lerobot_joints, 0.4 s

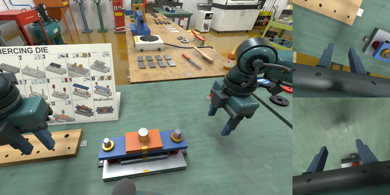R joints 87 70 -76 128 -84 100 -31, 345 -269 109, 0 0 -100, -100 0 0, 66. L joints 97 60 -76 135 -73 102 -96, 306 208 150, 1 0 -100, 12 -99 0, 35. Torso joints 341. Base. Head -8 40. Camera 113 -12 428, 76 -11 -64, -14 -99 0
{"right_j1.pos": 87.4, "right_j2.pos": 69.6, "right_j3.pos": -76.0, "right_j4.pos": 128.4, "right_j5.pos": -83.6, "right_j6.pos": 99.6, "right_j7.pos": -31.1, "right_grip.pos": 60, "left_j1.pos": 97.0, "left_j2.pos": 60.2, "left_j3.pos": -75.8, "left_j4.pos": 134.7, "left_j5.pos": -73.4, "left_j6.pos": 101.6, "left_j7.pos": -96.5, "left_grip.pos": 32, "t1.pos": 340.9, "forward.pos": 0.0, "left.pos": 0.0, "turn_left.pos": 0.0, "pan.pos": -8.0, "tilt.pos": 40.0}

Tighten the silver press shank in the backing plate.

{"done": true}
